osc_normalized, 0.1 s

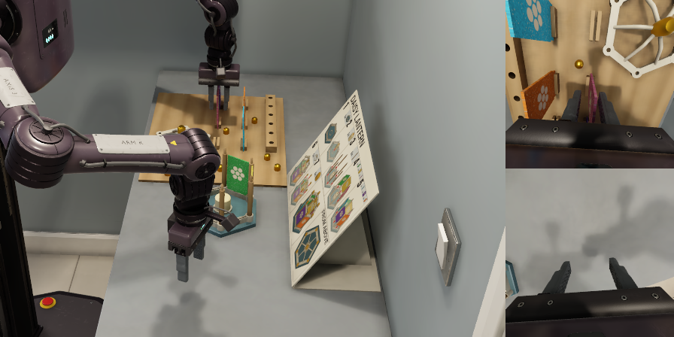R 481 -231 95, -1 0 -100, -19 -98 0, 64. L 386 458 73, 0 0 -100, -99 -16 0, 28. Base. Camera 768 -1345 1123, -12 82 -57, 98 18 4

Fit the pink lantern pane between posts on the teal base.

[0.000, 0.000, 0.000, 0.000, 0.000, 0.000, -0.16, 0.001, 0.002, 0.000, -0.001, 0.001, 0.007, 1.00, 0.000, 0.000, 0.000]
